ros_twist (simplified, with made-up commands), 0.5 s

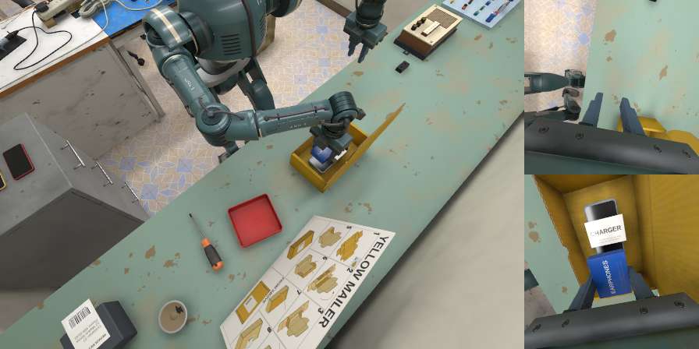R 535 -42 906, 0 1 -100, 100 2 0, 54. L 384 249 1001, 1 14 -99, 100 0 1, 32. Base. Camera 693 -423 1576, -31 25 -92, 66 75 -2

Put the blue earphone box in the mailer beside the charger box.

right_twist: {linear: {x: -0.001, y: -0.005, z: -0.120}, angular: {x: 0.00, y: 0.00, z: 0.00}}
right_gripper: {position: 0.051}
left_twist: {linear: {x: 0.000, y: 0.000, z: 0.000}, angular: {x: 0.00, y: 0.00, z: 0.00}}
left_gripper: {position: 0.032}
cmd_vel: {linear: {x: 0.000, y: 0.000}, angular: {z: 0.000}}
